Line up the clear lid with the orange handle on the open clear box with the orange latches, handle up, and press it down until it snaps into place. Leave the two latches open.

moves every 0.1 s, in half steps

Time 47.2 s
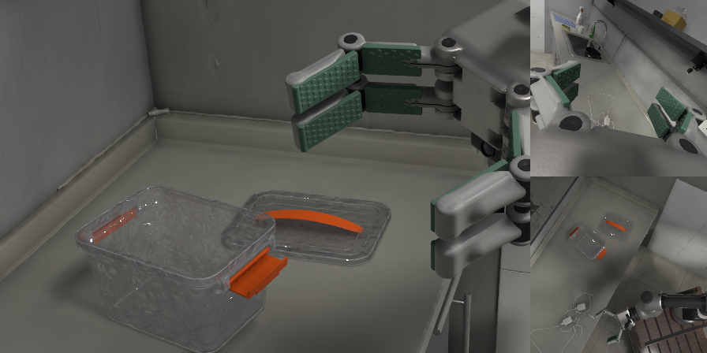C527 R508555356415521452448478582112

R500498498500500500496
R501498512500502500500
R500500538500506498492
R498504568498512498500
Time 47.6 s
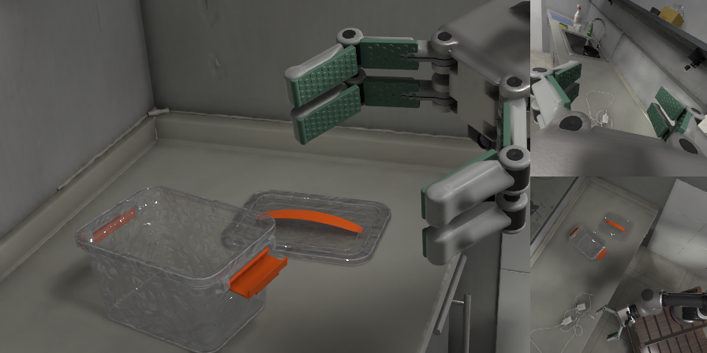C527 R507555361414522454449478583105

R497510594498516496490
R496516608499518494500
R495520612499520492496
R495526610499520490500
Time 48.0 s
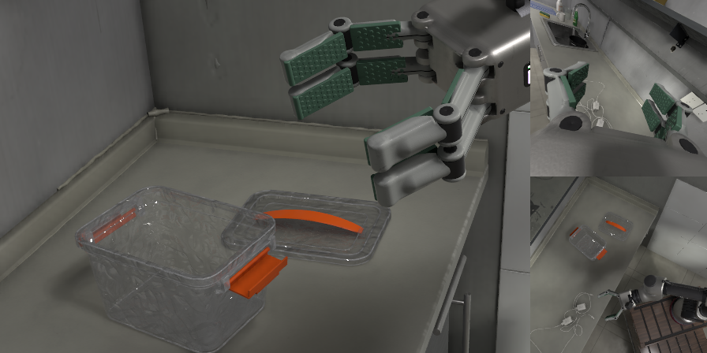C527 R506559383410525464459482589096

R495530610499520490497
R495534610501520488500
R496536608501520488496
R498536608499520488500
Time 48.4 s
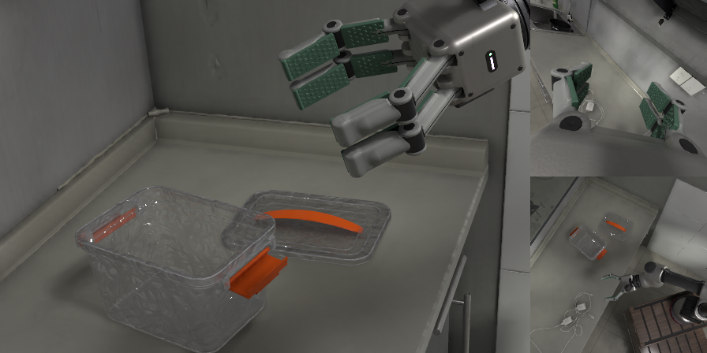C527 R506566406409532475469485594089

R498538608499520488496
R498540606499520488500
R496544606499520488497
R496544604499518488500
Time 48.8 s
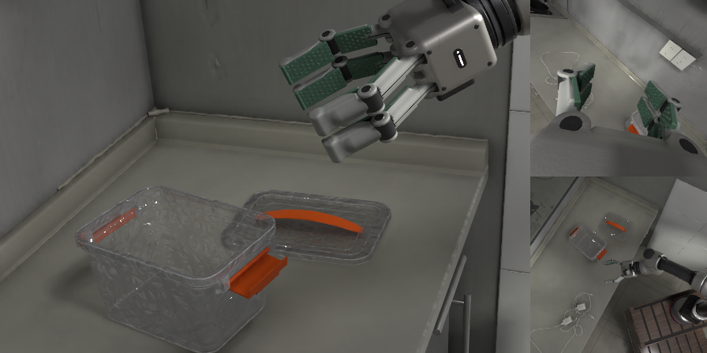C527 R505575428409539486480488597081

R496546604500518486496
R498546604500520486500
R498548606499520488497
R498548604499520488500
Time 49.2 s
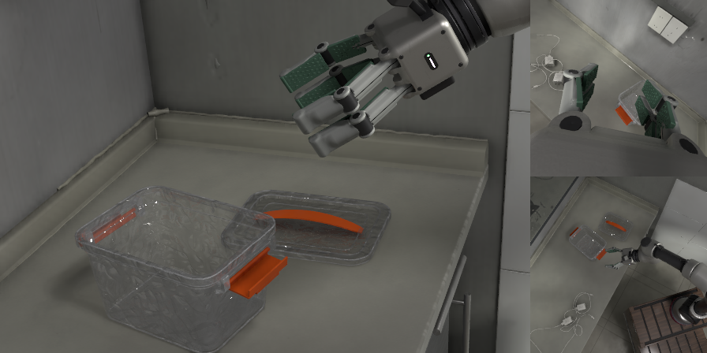C527 R504584449412547496490491599074

R496550602501518488496
R496550602501518488500
R496554602499520490496
R497554600499520490500
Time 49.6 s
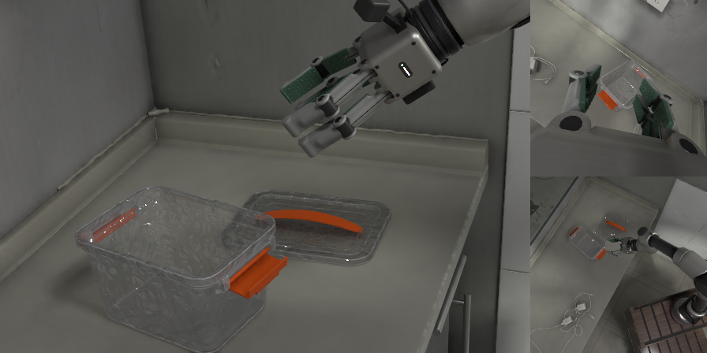C527 R504595470416554506502492600065

R497554600499520490496
R498554600501518490500
R497556600501518490497
R497558600501518490500
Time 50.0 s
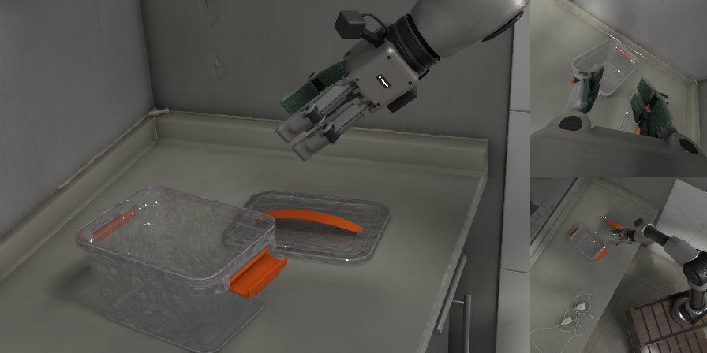C527 R503605488420559514512492599058

R495560598501520490496
R497560596501520490500
R495562594501518492500
R495564594501518494500
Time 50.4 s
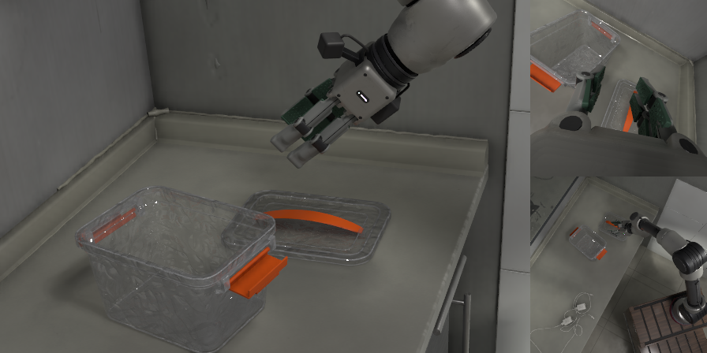C527 R502618508427564523523492597054

R493568592501516494500
R492570588503516494500
R489576581503514492500
R488570565501512494500
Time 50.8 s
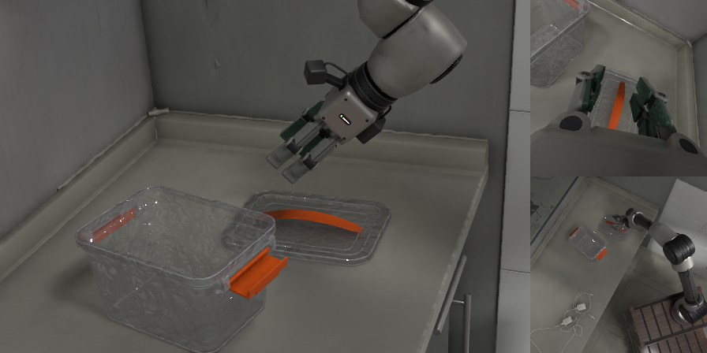C527 R500635528433568531533490594054

R491556545500508496500
R495532526
R497514510502502498500
hold
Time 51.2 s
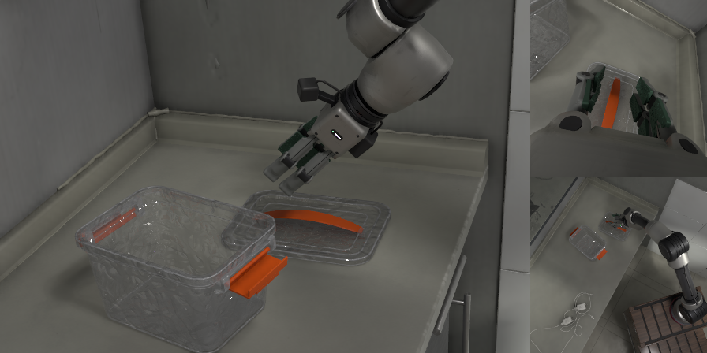C527 R499641533435569532535490593054

hold
hold
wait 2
R502494496
hold
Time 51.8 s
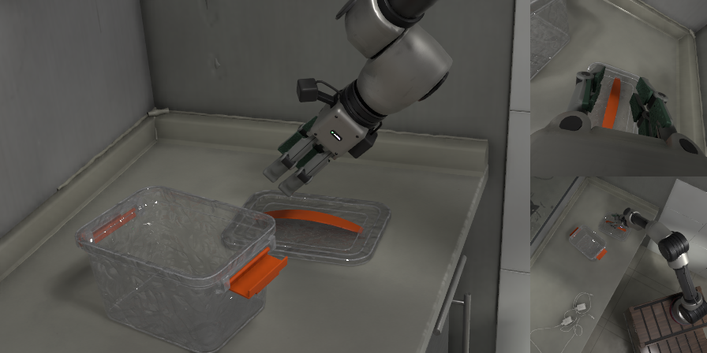C527 R499641533435569533535489593054

hold
R500496498
hold
hold
R509524505
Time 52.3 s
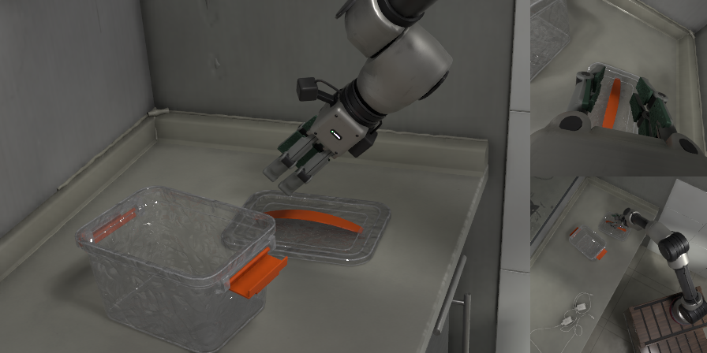C527 R499641533435569533535489593054

R517550510
R521566512500502502500
R515560508
R509550505
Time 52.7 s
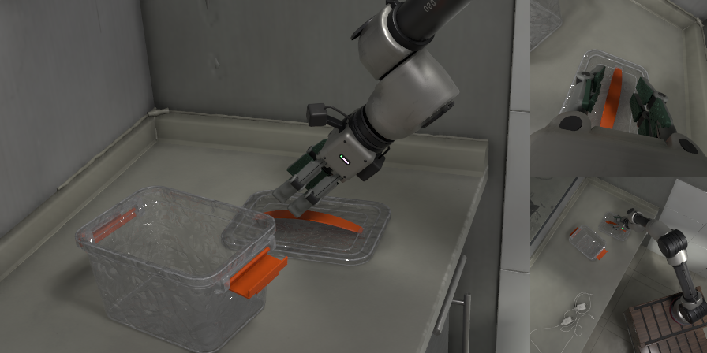C527 R502651535435569533536489593054

R504538500
R502522498
R502514498
R500504498
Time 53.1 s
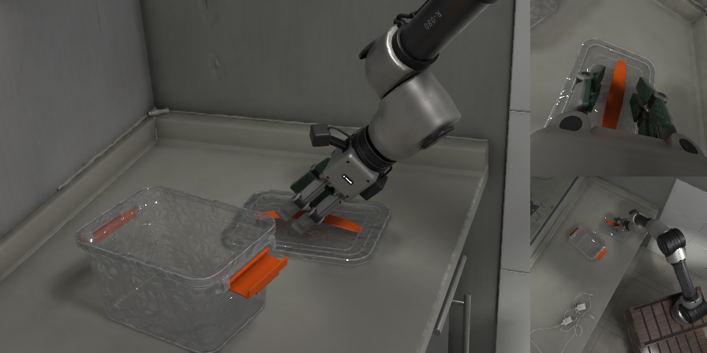C527 R503659535435568533536490593054

hold
hold
R502498498500500500460
R502498498500500500460
R502496498500500500460
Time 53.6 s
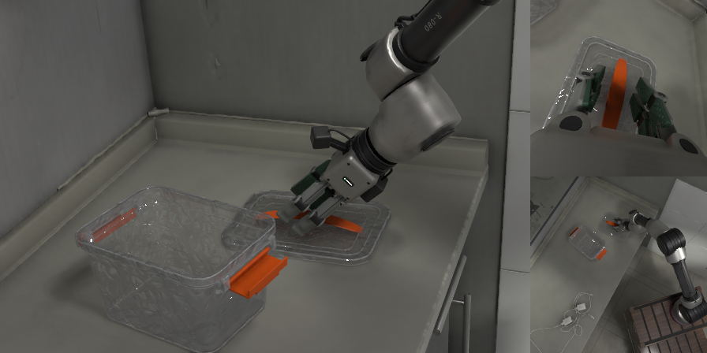C527 R503660535435568533536490593047

R500496498
R500496498500500500462
hold
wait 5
R500484498502502502500
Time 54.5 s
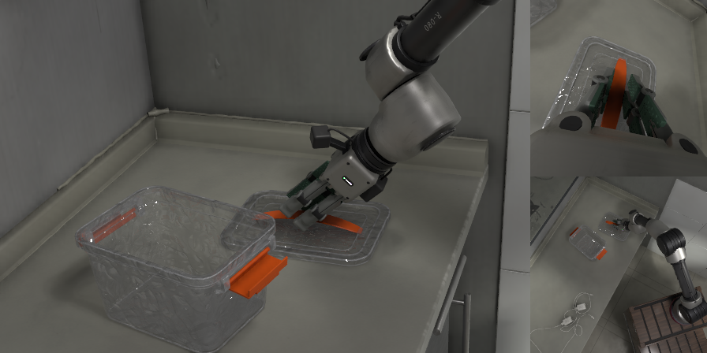C527 R503660535435568533536490593025

R500468498506504505500
R498442498509508507500
R496424496511510509500
R491406489513514510500
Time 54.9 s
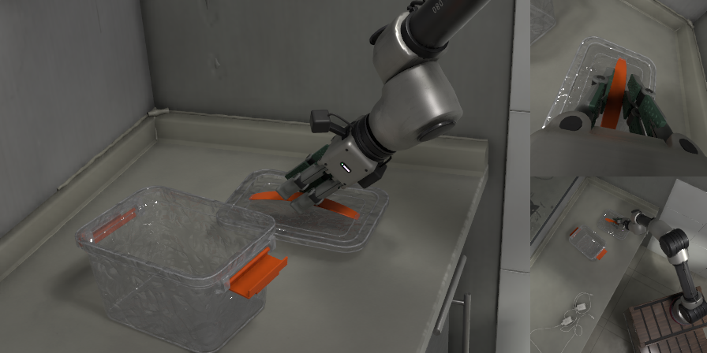C527 R502650535434564540542486590025

R486398482513516510500
R477396473511516505500
R470400466508514503500
R461408455506510501500
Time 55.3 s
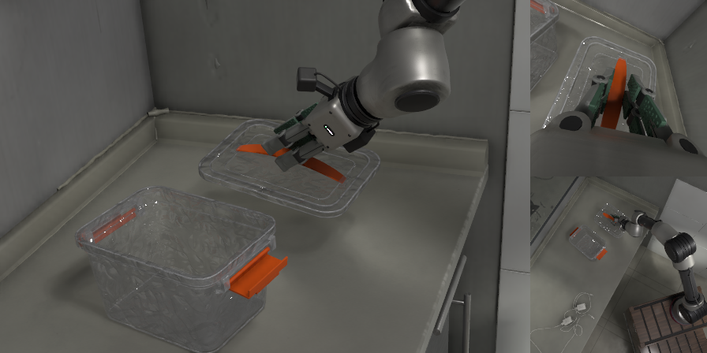C527 R498630530437558552552481583025

R454416446504508500500
R445430437502506500500
R440440431498506500500
R434458424496504500500
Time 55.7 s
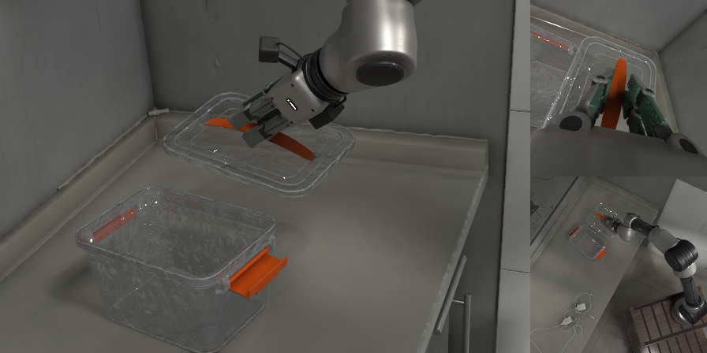C527 R489617520440557556556480581025

R433470420494500497500
R431488420490498497500
R431500418488498497500
R431518418488500497500
